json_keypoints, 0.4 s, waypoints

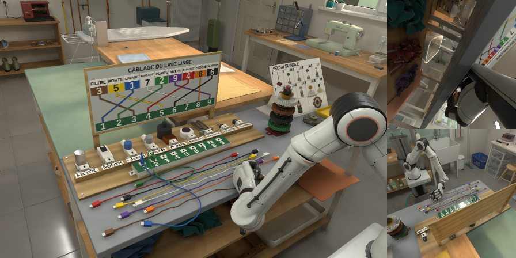R 542 66 9, 9 -98 -20, 99 8 8, 2, tips 22 49 154, 26 82 157, 9 64 89, -14 61 79, -31 59 72. Base. Camera -19 811 727, 70 -50 -51, -55 -83 6
{"arm": {"points": [530.8, 182.8, 32.7, 531.0, 64.9, 7.7, 552.8, 66.6, 9.4], "thumb": [22.1, 49.5, 154.3], "index": [25.9, 81.5, 156.6], "middle": [9.1, 63.8, 88.8], "ring": [-14.2, 61.0, 79.5], "little": [-31.1, 59.0, 72.1]}, "base": [0.0, 0.0, 0.000]}

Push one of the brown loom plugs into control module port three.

{"arm": {"points": [531.2, 179.5, 57.6, 532.7, 64.3, 22.6, 552.6, 65.8, 24.1], "thumb": [26.8, 62.0, 148.4], "index": [27.9, 69.1, 150.1], "middle": [9.1, 63.8, 90.8], "ring": [-14.3, 60.7, 80.3], "little": [-30.1, 59.0, 73.6]}, "base": [0.0, 0.1, 0.000]}
